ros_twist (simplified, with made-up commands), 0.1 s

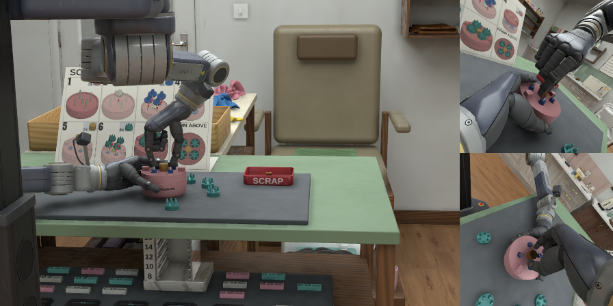R 537 -153 93, -1 1 -100, -32 95 1, 14, tips 15 26 125, 15 68 126, 7 43 74, -10 40 66, -21 40 59. L 535 -153 54, -11 -96 -25, -97 17 -20, 96, tips 15 10 123, 23 -106 124, 5 -102 126, -12 -101 123, -28 -97 106. Base. Camera -1136 -505 485, 97 12 -22, 12 -99 -1

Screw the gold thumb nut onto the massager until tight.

right_twist: {linear: {x: -0.002, y: 0.000, z: -0.006}, angular: {x: -0.03, y: 0.02, z: 0.12}}
right_gripper: {position: 0.014}
right_thumb: {thumb_x: 0.000, thumb_y: 0.000, thumb_z: 0.000}
right_index: {index_x: 0.000, index_y: 0.000, index_z: 0.000}
right_middle: {middle_x: 0.000, middle_y: 0.000, middle_z: 0.000}
right_ring: {ring_x: 0.000, ring_y: 0.000, ring_z: 0.000}
right_little: {little_x: 0.000, little_y: 0.000, little_z: 0.000}
left_twist: {linear: {x: 0.000, y: 0.000, z: 0.000}, angular: {x: 0.00, y: 0.00, z: 0.00}}
left_gripper: {position: 0.084}
left_thumb: {thumb_x: 0.000, thumb_y: 0.000, thumb_z: 0.000}
left_index: {index_x: 0.000, index_y: 0.000, index_z: 0.000}
left_middle: {middle_x: 0.000, middle_y: 0.000, middle_z: 0.000}
left_ring: {ring_x: 0.000, ring_y: 0.000, ring_z: 0.000}
left_little: {little_x: 0.000, little_y: 0.000, little_z: 0.000}
cmd_vel: {linear: {x: 0.000, y: 0.000}, angular: {z: 0.00}}
